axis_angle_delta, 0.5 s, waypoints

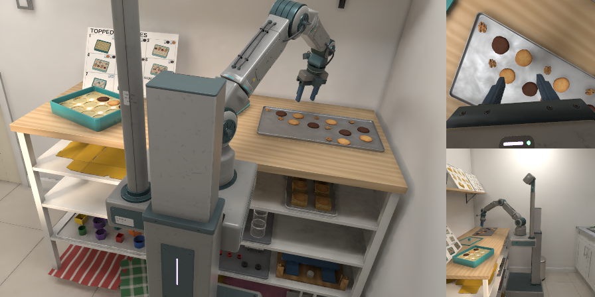R 652 -255 108, 15 11 -98, 57 -82 -1, 60. Base. Camera -745 -189 630, 85 16 -50, 22 -97 6

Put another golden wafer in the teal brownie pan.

position: 2.0 -11.5 -5.3; rotation: 0.15 -0.75 0.64 1.9
base: 0.0 0.0 0.0
